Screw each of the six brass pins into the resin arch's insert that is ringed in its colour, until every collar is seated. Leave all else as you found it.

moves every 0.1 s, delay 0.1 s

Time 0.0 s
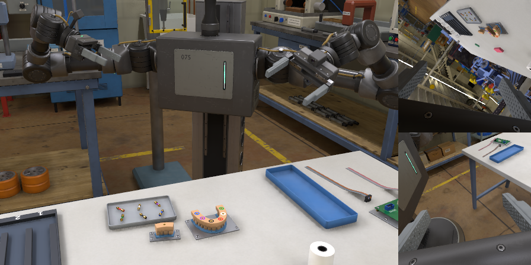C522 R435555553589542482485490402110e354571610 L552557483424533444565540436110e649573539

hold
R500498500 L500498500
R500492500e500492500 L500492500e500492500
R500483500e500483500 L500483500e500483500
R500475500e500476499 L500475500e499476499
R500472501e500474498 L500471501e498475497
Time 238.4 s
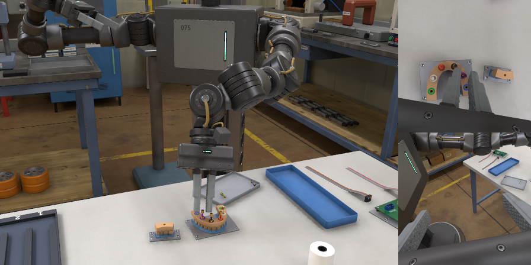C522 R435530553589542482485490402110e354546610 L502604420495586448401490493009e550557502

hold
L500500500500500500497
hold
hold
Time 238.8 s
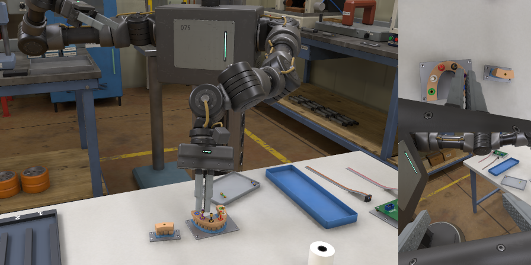C522 R435530553589542482485490402110e354546610 L502604420495586449401490494005e550557502

hold
hold
L500500500499519489506
L500500500498538478500
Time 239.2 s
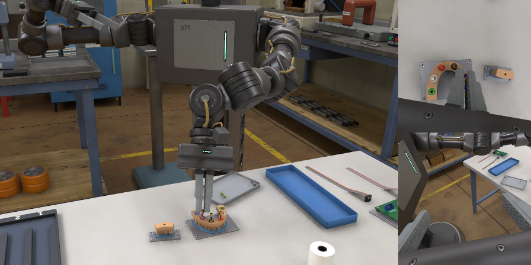C522 R435530553589542482485490402110e354546610 L502604420495586449401491494004e549557502

L501500500497549471500
L501500500497550470500
L501500500497550469500
L501501500497550469500
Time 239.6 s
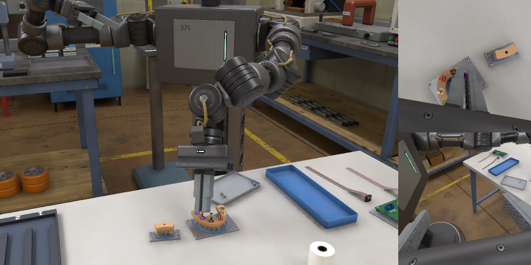C522 R435530553589542482484490402110e354546610 L502604420494586449415523548005e549552501

L500501500497551469500
L500501500497551470506
L500501499497551470500
L500501499496550470500
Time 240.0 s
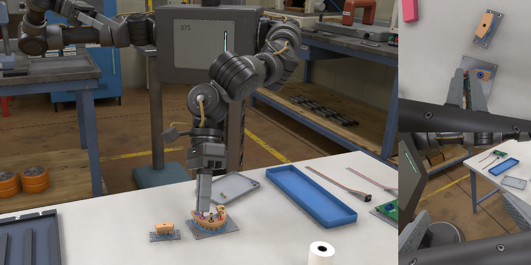C522 R435530553589542481484490402110e354546610 L502603420494586449487550586006e548546501

L500501499496550470500
L500502500497550470500
L500502500497550470500
L500502500497551469500
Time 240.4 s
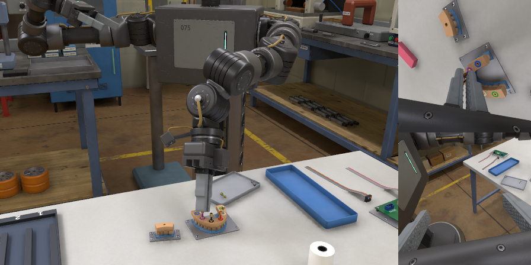C522 R435530553589542482485490402110e354546610 L502603420494586449560544567006e547543501

L500502500497551469500
L500502500497551469500
L500502500497551470506
L500502500497550470500
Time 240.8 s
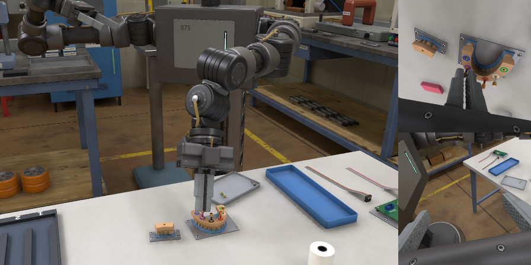C522 R435530553589542481484490402110e354546610 L502603420495585448599511508005e546540501

L500502500497550470506
L500501500497550470500e496488501
L500501500497550469500
L501501500497550469500
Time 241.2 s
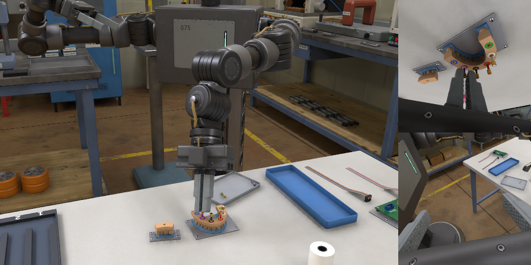C522 R435530553589542481485489402110e354546610 L502604420494586449579472445006e545536502

L500501500497550469500
L500501499497551470500
L500501499497550470500
L500502499497550470500
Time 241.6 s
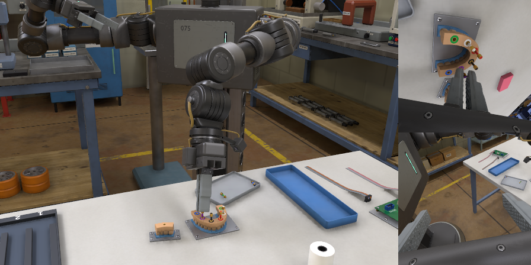C522 R435530553589542482485490402110e354546610 L502603420495586449512449415006e544532503

L500502500497550470500
L500502500497550470500
L500502500497550470500
L500502500498548471510
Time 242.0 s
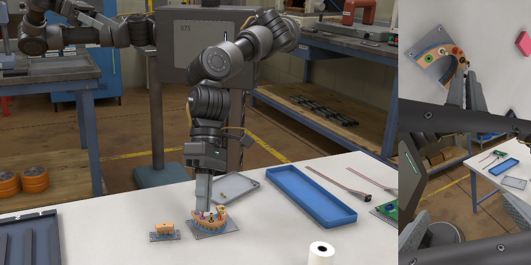C522 R435530553589542482485490402110e354546610 L502603420495585448447454429006e543528503

L500502500499533480507
L500503500500516490500
hold
hold
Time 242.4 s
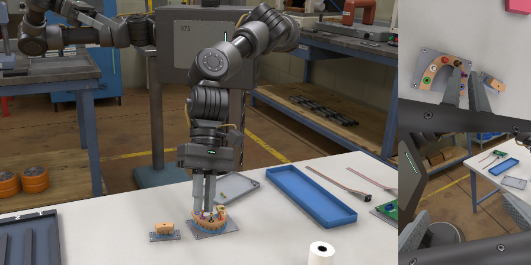C522 R435530553589542482484490402110e354546610 L502604420495586449410474464013e541526504

hold
hold
hold
hold
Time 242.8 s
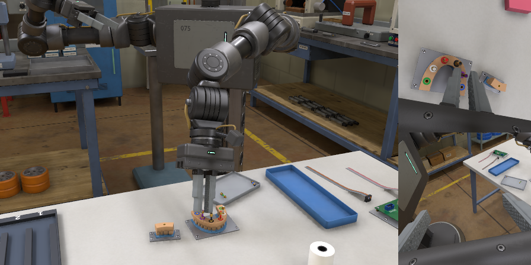C522 R435530553589542482485490402110e354546610 L502604420495586449410474464013e541526504

L500497500
L500495500500497502500
L500495500501481511500
L500498500502464522500
L500500500502452529500
